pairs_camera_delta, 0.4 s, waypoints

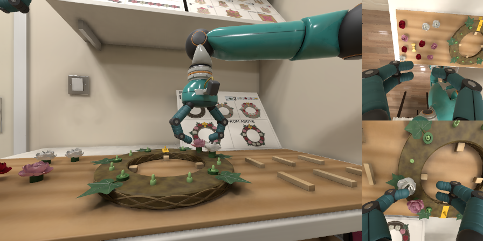R 46 53 331, 0 100 -1, -96 0 -27, 48, tips 0 -33 129, 12 32 131, -12 32 131. L -343 -198 243, 0 100 0, 99 0 16, 32, tips 0 25 130, 12 -24 131, -12 -24 131. Base. Head -9 0. Camera 980, 0 -100 0

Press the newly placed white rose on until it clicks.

R: position x=+0 y=+15 z=+0 rotation rx=-0.2 ry=+0.0 rz=+0.1 grip=+1 thumb thumb_x=+0 thumb_y=-1 thumb_z=+3 index index_x=+0 index_y=+0 index_z=+0 middle middle_x=+0 middle_y=+1 middle_z=+0 | L: position x=+0 y=+0 z=+0 grip=+1 thumb thumb_x=+0 thumb_y=+0 thumb_z=+0 index index_x=+0 index_y=+0 index_z=+0 middle middle_x=+0 middle_y=+0 middle_z=+0 | base forward=+0 left=+0 turn_left=+0.0
